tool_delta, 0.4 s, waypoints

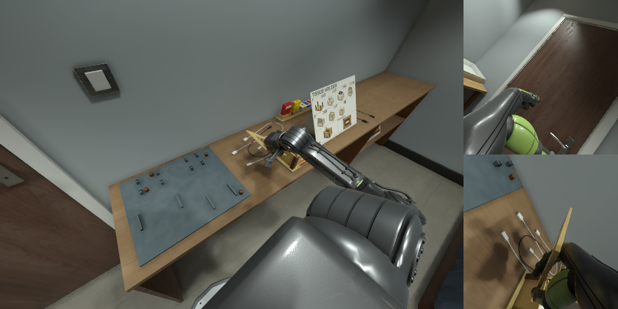R 190 497 506, 38 88 27, -59 0 81, 19, tips 12 28 124, 24 56 124, 7 68 126, -10 43 56, -22 42 51. L -486 244 -182, -24 0 97, 92 33 23, 96, tips 15 12 123, 21 -106 124, 4 -106 125, -13 -107 122, -28 -104 102. Base. Head -40 45. Camera 633, 0 71 70, 100 0 0

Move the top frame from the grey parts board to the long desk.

R419462537504495500485t501521493i498493497m499481492r499500499l501499501 L499499499500500500500 B500500500 E500500
